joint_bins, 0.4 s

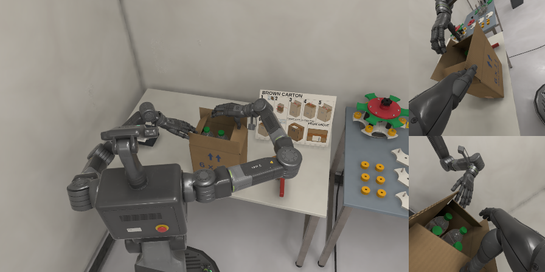R joints 81 79 -78 91 143 -59 -77, 462 -333 1112, 28 35 -90, 27 87 42, 96, tips 16 -24 117, 21 116 118, 4 116 120, -12 117 116, -28 114 95. L joints 63 8 -52 95 68 -88 -9, 416 -86 1061, -1 3 -100, -17 99 4, 27, tips 56 -104 74, 26 -141 101, 2 -152 104, -18 -145 97, -40 -123 85. Torso joints 360. Base. Camera -673 -270 2228, 69 3 -73, -4 -100 -7

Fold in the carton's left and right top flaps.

140 111 111 140 69 139 176 255 127 130 128 128 128 128 128 128 128 128 128 128 128 128 128 135 114 117 115 123 119 135 78 128 128 128 129 127 127 129 127 127 128 128 128 128 128 128 128 128 128 128
